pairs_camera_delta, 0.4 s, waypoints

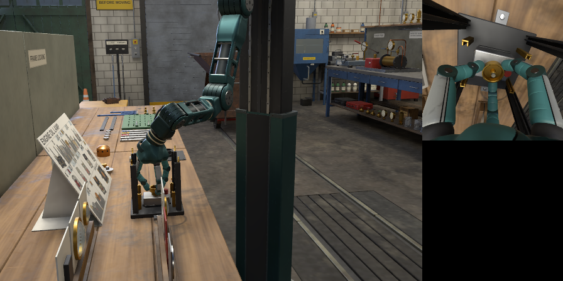R -175 146 1326, 3 94 33, 99 2 -13, 36, tips 0 -25 152, 23 13 152, -23 14 152. Base. Camera 517, -1 -97 -23

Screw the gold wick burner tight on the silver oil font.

position x=+0 y=-27 z=-7 rotation rx=+0.1 ry=+0.4 rz=+0.2 grip=+6 thumb thumb_x=+0 thumb_y=-4 thumb_z=+0 index index_x=+3 index_y=+2 index_z=+0 middle middle_x=-3 middle_y=+2 middle_z=+0 | base forward=+0 left=+0 turn_left=+0.0
